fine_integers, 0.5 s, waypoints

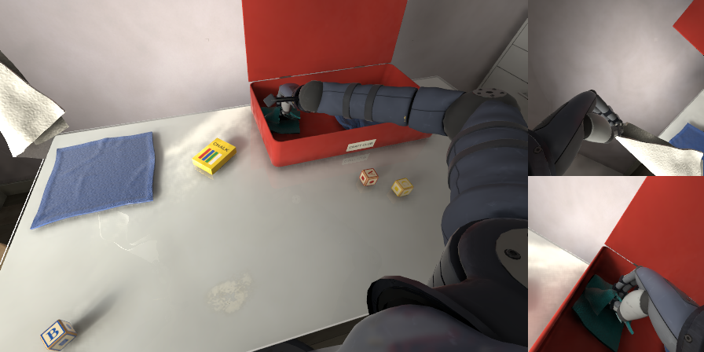R 690 -404 61, 33 -2 -94, 91 -27 32, 2, tips 17 42 122, 22 60 125, 4 59 125, -13 54 122, -27 56 109. L 671 163 467, 47 -2 -88, -79 43 -43, 0, tips 13 -37 125, 17 -50 125, 4 -49 127, -13 -47 122, -28 -49 110. Base. Head -28 50. Camera 118 -36 546, 57 -30 -77, -47 -88 0
68962,-40411,6073,23116,17521,3775,181,1702,4243,12195,2163,5964,12514,408,5884,12506,-1272,5375,12197,-2712,5636,10909,67104,16255,46715,-14361,22978,-3864,0,1292,-3719,12518,1733,-5029,12533,378,-4949,12700,-1284,-4723,12183,-2781,-4945,10953,0,0,0,-4871,8733

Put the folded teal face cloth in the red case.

68342,-40250,6313,23968,17032,6105,0,1706,5726,11560,2070,4774,12083,471,5334,12305,-1273,5368,12198,-2715,5629,10910,67085,16257,46727,-14366,22973,-3859,0,1802,-6433,11448,1927,-3550,11967,502,-3995,12225,-1283,-4789,12179,-2776,-5022,10950,0,0,5,-4854,8737
